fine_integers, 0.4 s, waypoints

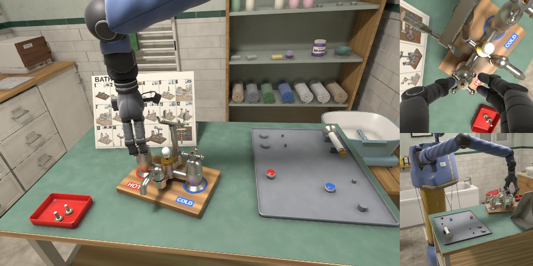R 852 103 149, 1 0 -100, -96 27 -1, 47, tips 0 -36 177, 15 34 178, -15 34 178. Base. Camera 227 148 552, 78 -31 -54, -40 -92 -6
85224,10332,14926,-18945,24954,-145,4739,0,-3590,17656,1517,3401,17825,-1517,3398,17789,0,0,0

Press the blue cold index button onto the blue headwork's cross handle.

85236,10317,17214,-18947,24953,-146,4896,0,-3663,17650,1517,3492,17819,-1517,3489,17783,-1,-1,2
